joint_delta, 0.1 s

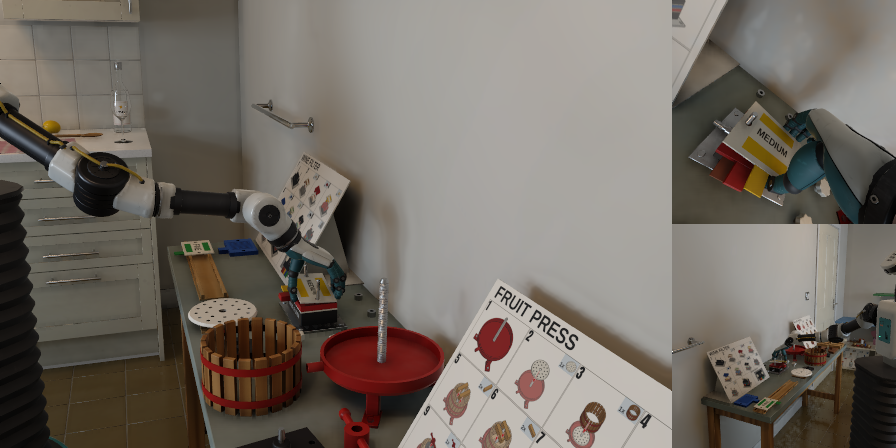R joints 18 58 48 52 -42 6, 385 -763 62, 2 -2 -100, 78 -63 3, 74, tips 16 3 124, 21 92 125, 4 92 125, -12 90 121, -28 90 109. Torso joints 331. Base. Camera -720 -1501 596, 82 51 -27, 53 -85 1

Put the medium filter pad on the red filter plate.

R499498497500505499502t500498500i500502500m499502500r500503500l500502500 B500500500
